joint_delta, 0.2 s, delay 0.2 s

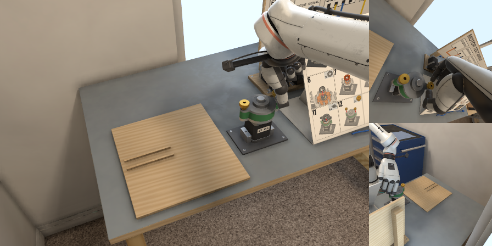R joints 13 -5 110 -49 58 18, 544 -206 125, -16 -22 -96, 82 -57 0, 14, tips 24 41 155, 24 92 156, 9 61 104, -14 57 92, -31 56 82. Torso joints 300. Camera 107 315 635, 65 -35 -67, -53 -85 -7

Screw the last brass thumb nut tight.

R580459541789347119501t500500500i500500500m500500501r500500501l501499502
